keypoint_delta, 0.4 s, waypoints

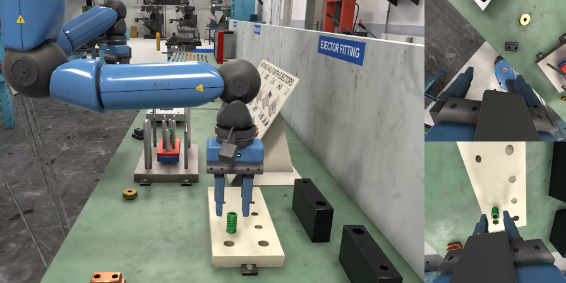R 43 325 627, 0 100 -1, 100 0 1, 36. L -303 216 1269, 0 100 0, 60 0 -80, 94. Base. Camera 398, 1 31 95, 100 -2 0

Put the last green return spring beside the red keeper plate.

R499520499502500502502500502 L500500500 B500500500
